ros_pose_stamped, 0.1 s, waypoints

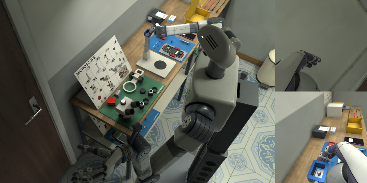R 458 -610 1071, 61 -17 -77, -26 -96 0, 41, tips 15 19 124, 23 75 125, 6 75 125, -10 43 56, -22 42 51. L 416 523 1480, 95 27 17, 32 -88 -35, 96, tips 15 12 123, 21 -106 124, 4 -106 125, -13 -107 122, -28 -104 102. Base. Camera 187 784 2241, 14 -59 -79, -96 -27 4
right_pose: {position: {x: 0.4584, y: -0.6096, z: 1.0706}, orientation: {x: 0.933, y: -0.125, z: 0.335, w: 0.045}}
right_gripper: {position: 0.0410}
right_thumb: {thumb_x: 0.0148, thumb_y: 0.0185, thumb_z: 0.1243}
right_index: {index_x: 0.0231, index_y: 0.0745, index_z: 0.1253}
right_middle: {middle_x: 0.0060, middle_y: 0.0745, middle_z: 0.1249}
right_ring: {ring_x: -0.0100, ring_y: 0.0430, ring_z: 0.0558}
right_little: {little_x: -0.0220, little_y: 0.0423, little_z: 0.0509}
left_pose: {position: {x: 0.4158, y: 0.5227, z: 1.4801}, orientation: {x: -0.642, y: 0.026, z: -0.728, w: 0.240}}
left_gripper: {position: 0.0960}
left_thumb: {thumb_x: 0.0150, thumb_y: 0.0120, thumb_z: 0.1231}
left_index: {index_x: 0.0211, index_y: -0.1056, index_z: 0.1242}
left_middle: {middle_x: 0.0039, middle_y: -0.1062, middle_z: 0.1253}
left_ring: {ring_x: -0.0126, ring_y: -0.1069, ring_z: 0.1215}
left_little: {little_x: -0.0282, little_y: -0.1044, little_z: 0.1022}
base: {forward: 0.0000, left: 0.0000, turn_left: 0.000}

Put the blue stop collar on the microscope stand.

right_pose: {position: {x: 0.4577, y: -0.6092, z: 1.0335}, orientation: {x: 0.932, y: -0.124, z: 0.338, w: 0.047}}
right_gripper: {position: 0.0274}
right_thumb: {thumb_x: 0.0173, thumb_y: 0.0487, thumb_z: 0.1155}
right_index: {index_x: 0.0217, index_y: 0.0579, index_z: 0.1215}
right_middle: {middle_x: 0.0056, middle_y: 0.0589, middle_z: 0.1201}
right_ring: {ring_x: -0.0101, ring_y: 0.0433, ring_z: 0.0557}
right_little: {little_x: -0.0213, little_y: 0.0415, little_z: 0.0516}
left_pose: {position: {x: 0.4157, y: 0.5230, z: 1.4795}, orientation: {x: -0.642, y: 0.026, z: -0.728, w: 0.239}}
base: {forward: 0.0000, left: -0.0002, turn_left: 0.000}
